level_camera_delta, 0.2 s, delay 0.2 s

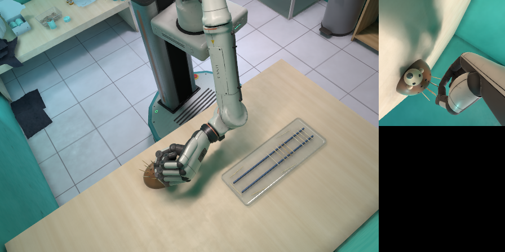R -212 865 421, -98 17 3, -1 10 -100, 0, tips 24 58 155, 27 73 156, 9 62 100, -14 58 89, -30 57 81. Base. Camera 954, -9 83 55, 99 11 0

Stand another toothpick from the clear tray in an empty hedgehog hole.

R500504500500500500501t501504498i501497498m500500500r500500500l500500500 B500500500
